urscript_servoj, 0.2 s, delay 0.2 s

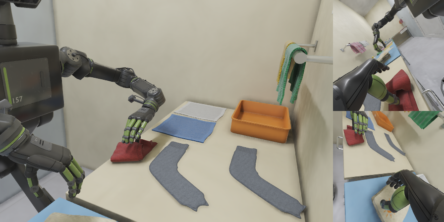R joints 111 70 -112 123 -90 47 -172, 424 -212 945, 1 0 -100, 70 71 1, 48, tips 15 15 124, 21 78 126, 4 78 125, -13 79 121, -27 81 109. L joints 38 67 -50 108 132 -55 -76, 381 169 883, 2 -47 -88, -3 88 -47, 88, tips 15 6 125, 20 -95 127, 4 -99 125, -12 -100 121, -28 -99 105. Torso joints 371. Base. Camera 800 -518 1293, -36 87 -34, 91 40 5
servoj([1.9346, 1.2261, -1.9542, 2.1421, -1.5769, 0.8214, -3.0083]) # right
rq_move(127) # right
set_thumb([0.015, 0.015, 0.124]) # right
set_index([0.021, 0.078, 0.126]) # right
set_middle([0.004, 0.078, 0.125]) # right
set_ring([-0.013, 0.079, 0.121]) # right
set_little([-0.027, 0.081, 0.109]) # right
servoj([0.6631, 1.1646, -0.8649, 1.8823, 2.2971, -0.9673, -1.3251]) # left
rq_move(21) # left
set_thumb([0.015, 0.006, 0.125]) # left
set_index([0.020, -0.095, 0.127]) # left
set_middle([0.004, -0.099, 0.125]) # left
set_ring([-0.012, -0.100, 0.121]) # left
set_little([-0.028, -0.099, 0.105]) # left
set_torso([0.371])
set_base([0.000, 0.000, 0.0000])

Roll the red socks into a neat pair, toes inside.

set_index([0.021, 0.078, 0.125]) # right
set_middle([0.004, 0.079, 0.125]) # right
set_little([-0.028, 0.081, 0.109]) # right
servoj([0.8054, 1.1722, -0.9266, 1.9774, 2.0816, -0.9746, -1.0353]) # left
set_thumb([0.015, 0.005, 0.125]) # left
set_index([0.021, -0.099, 0.126]) # left
set_middle([0.004, -0.099, 0.126]) # left
set_base([0.000, 0.000, -0.0002])
